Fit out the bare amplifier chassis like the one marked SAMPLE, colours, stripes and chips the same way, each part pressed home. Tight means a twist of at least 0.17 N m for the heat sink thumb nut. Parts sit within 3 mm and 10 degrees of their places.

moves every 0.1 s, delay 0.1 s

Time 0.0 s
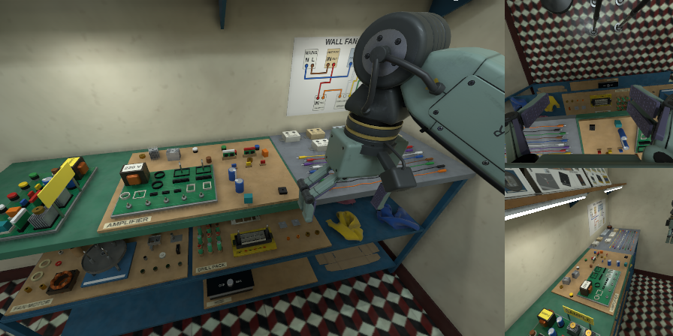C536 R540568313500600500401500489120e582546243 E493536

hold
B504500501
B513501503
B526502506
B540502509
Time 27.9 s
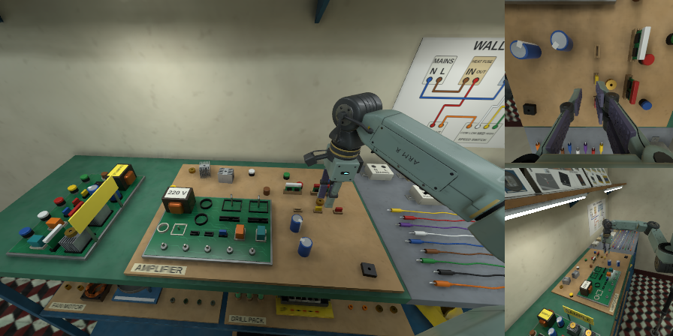C538 R555603349499600500507500600023e587558266 E504538

R527522508
R514519504
R504511502
R500505501
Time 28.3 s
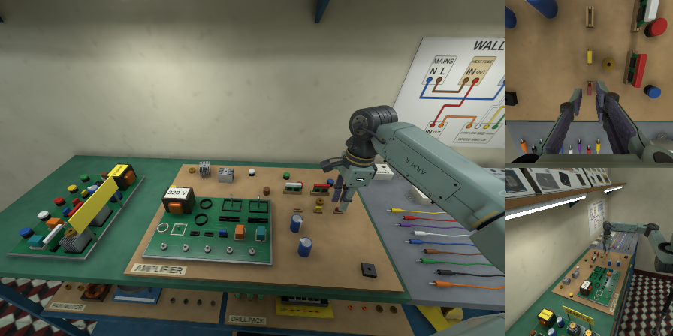C538 R565611352500600500507500600023e588562265 E504538

hold
hold
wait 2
R500503500
R500506500
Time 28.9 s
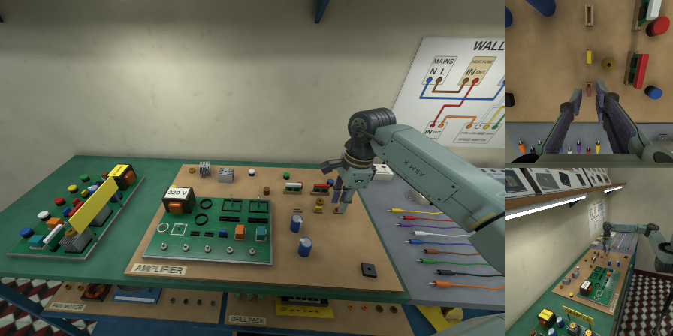C538 R565611352500600500507500600023e588563266 E504538

R501509500
R501508500500501500477
R500506500
hold
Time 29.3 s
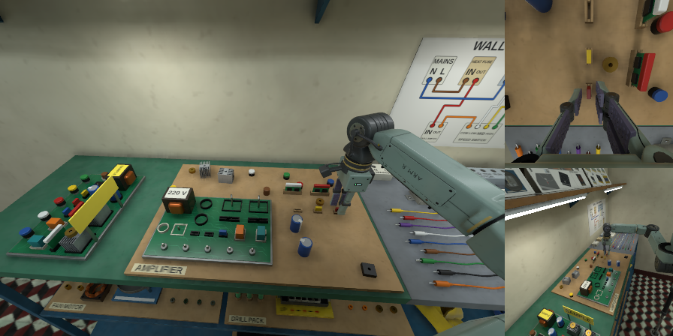C538 R566614352500600500507500600023e589564265 E504538

R500501500
hold
hold
R500492500
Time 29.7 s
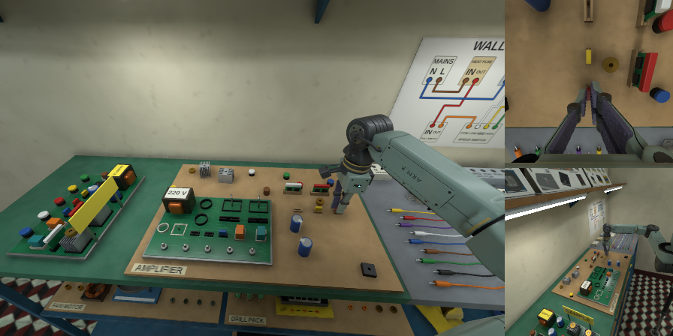C538 R566615352500600500507500600007e589565265 E504538

R498482500
R491470498
R481464495
R464470492
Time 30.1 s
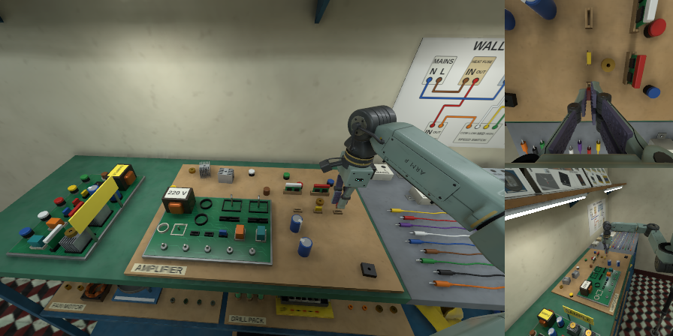C538 R564608352500600500508500600006e588561266 E504538

R450482489
R442493487
R438499485
R435500484
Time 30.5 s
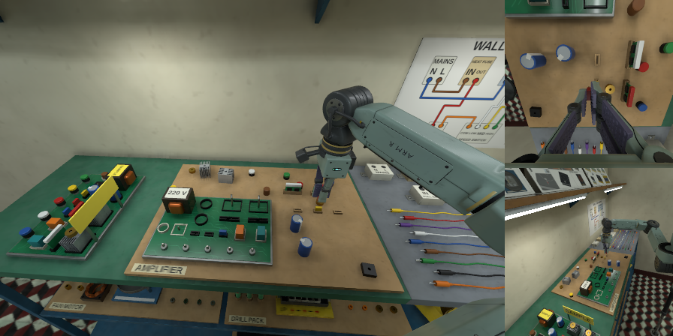C538 R545599347501600500507499600006e585554268 E504538

R434501484
R435501485
R436500485
R434500485e479491535
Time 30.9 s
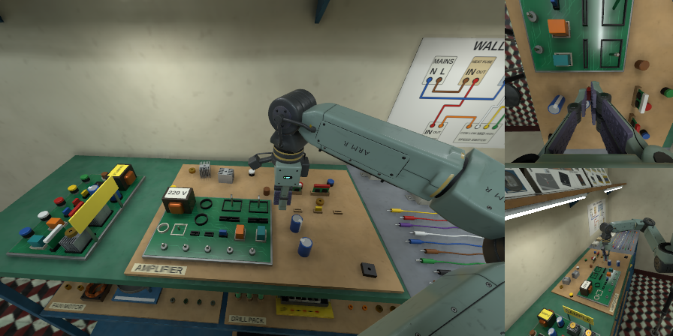C538 R517599341501600500507500600006e580549278 E504538

R434501485500499501500e476500543
R437501485e472498542
R438503485e468500543
R451511488e474511538
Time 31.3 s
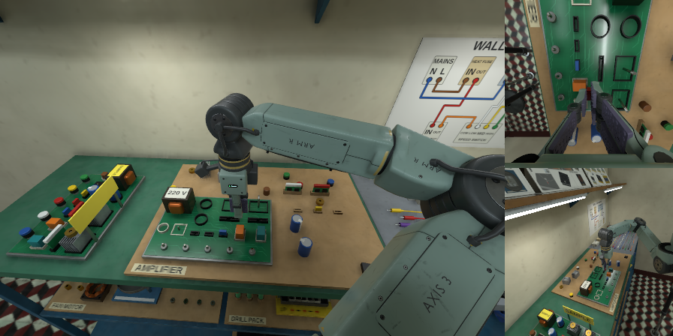C538 R489599334501600500507500600006e569546295 E504538

R464519492e479513530
R480520496e488508516
R492516498500500501500
R498509500
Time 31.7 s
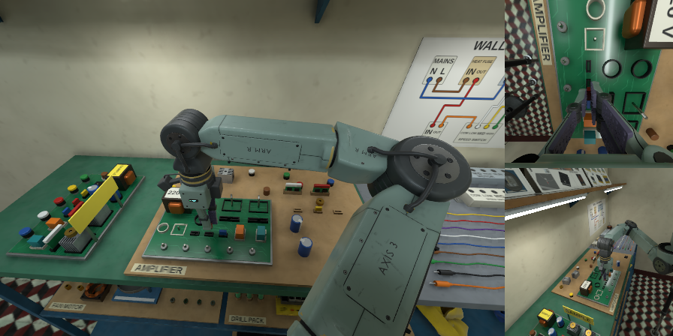C538 R472605330501600500507500600006e560549308 E504538

hold
hold
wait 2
R501501500
hold
